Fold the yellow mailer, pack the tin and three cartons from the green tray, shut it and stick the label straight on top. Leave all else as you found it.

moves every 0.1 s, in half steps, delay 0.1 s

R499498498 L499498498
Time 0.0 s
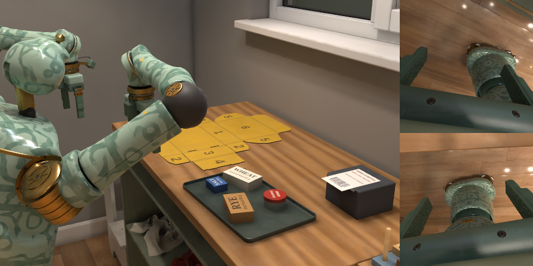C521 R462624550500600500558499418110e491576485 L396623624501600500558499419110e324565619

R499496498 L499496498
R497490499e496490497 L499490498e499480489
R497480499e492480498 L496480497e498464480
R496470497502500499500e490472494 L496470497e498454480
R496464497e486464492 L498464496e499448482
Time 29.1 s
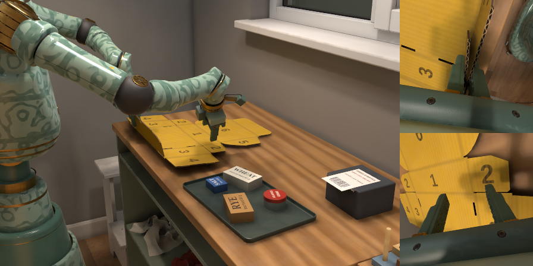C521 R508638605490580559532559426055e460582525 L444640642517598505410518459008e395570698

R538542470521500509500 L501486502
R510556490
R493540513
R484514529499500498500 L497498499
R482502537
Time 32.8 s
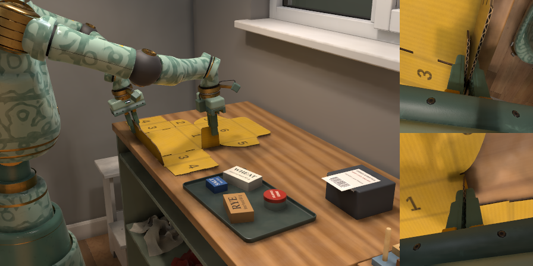C521 R506641615510599504542499409003e464572552 L442648641521597509411523461008e394574696

R447486481500498500500 L503500501502498499500
R442496482501498502500
R439506481502496504500
R440516482503496505500
R441524484503496505500
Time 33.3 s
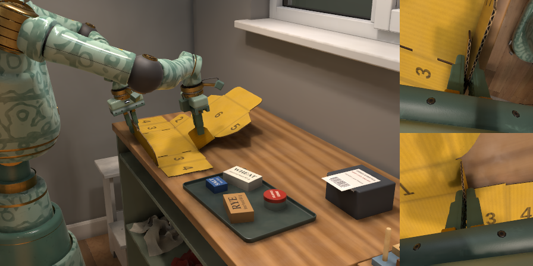C521 R494640609514599504540498409004e465573538 L442648641520598509411522461008e394574696

R448532488502496504500
R456544490
R470556496
R487560500500496504500
R495552503
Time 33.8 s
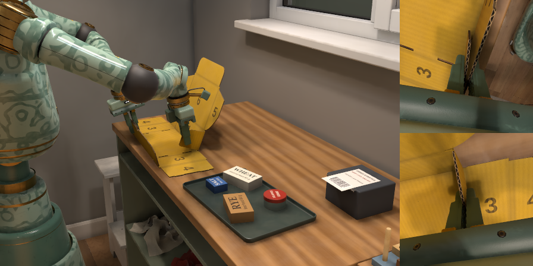C521 R486648606514599506541500409003e463578534 L442648641521597510411523461008e394574696

R496540502
R497538499
R500534500
R499528498
hold
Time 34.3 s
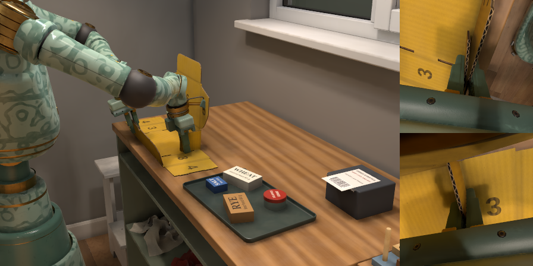C521 R486653606514599506542500409003e461581535 L442648641522597510411524460008e394574696

hold
L503500496500500500510
L502500492500500500516
L502500492
L501494493
L494462497
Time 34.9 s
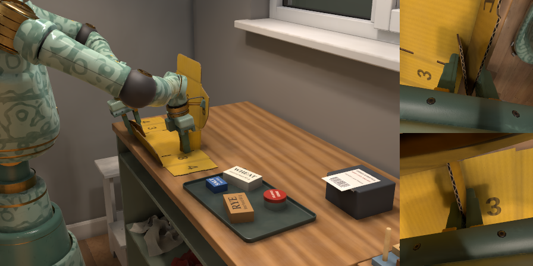C521 R486653606514599506542500409003e461581535 L442648640522597510411524460024e395574695

L489430504497502499493
L496428530488502500495
L508444557479502500487
L525466584470502500500
L538488602463502500495
